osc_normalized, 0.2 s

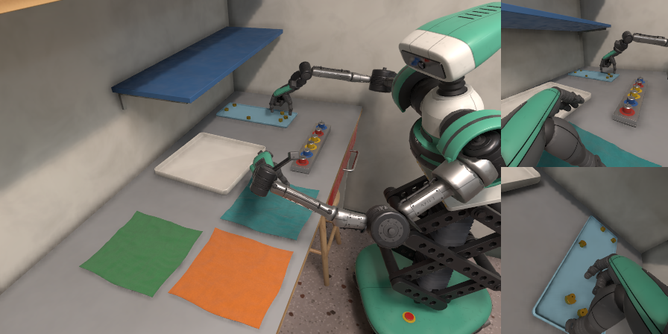R 550 -522 55, 0 0 -100, 92 -40 0, 49, tips 15 2 125, 15 89 125, 6 44 74, -10 40 66, -21 39 60. L 581 34 115, -40 -54 -74, -45 82 -35, 96, tips 15 12 123, 21 -106 124, 4 -106 125, -12 -107 122, -28 -104 102. Base. Camera 606 964 760, 5 -83 -56, -100 -3 -5

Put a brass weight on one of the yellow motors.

[0.000, 0.000, -0.006, 0.000, 0.000, 0.006, 0.09, 0.000, 0.022, 0.001, 0.000, -0.021, 0.001, 0.000, 0.000, 0.000, 0.000, 0.000, 0.000, 0.000, 0.000, 0.000, 0.000, 0.000, 0.000, 0.000, 0.000, 0.000, -1.00, 0.000, 0.000, 0.000, 0.000, 0.000, 0.000, 0.000, 0.000, 0.000, 0.000, 0.000, 0.000, 0.000, 0.000, 0.000, 0.000, 0.000, 0.000]
